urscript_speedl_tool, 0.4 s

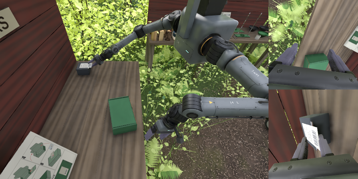R -411 764 1087, -86 50 -7, 50 86 4, 34. L 121 671 309, -41 90 -11, -88 -43 -22, 88. Base. Camera 855, 1 72 70, 100 -2 0

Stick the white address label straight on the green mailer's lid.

speedl(in_tool([0.000, 0.000, 0.000, 0.00, 0.00, 0.00]), a=5) # right
rq_move(202) # right
speedl(in_tool([0.000, 0.000, 0.000, 0.00, 0.00, 0.00]), a=5) # left
rq_move(15) # left
set_base([0.000, 0.000, 0.000])
